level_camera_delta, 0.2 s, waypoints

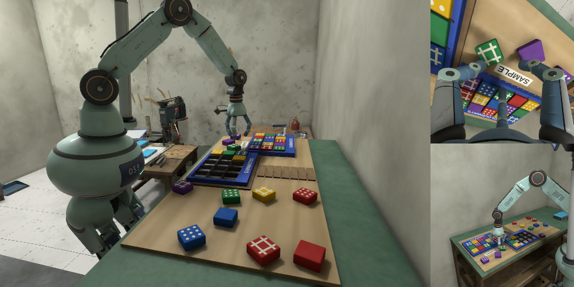R 87 289 1083, 0 100 -1, 29 1 96, 65, tips 0 -40 146, 35 20 146, -35 20 146. Base. Camera 366, -1 29 96, 100 5 0

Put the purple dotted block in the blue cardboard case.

R502501550500500501501t500500500i501501500m500500500
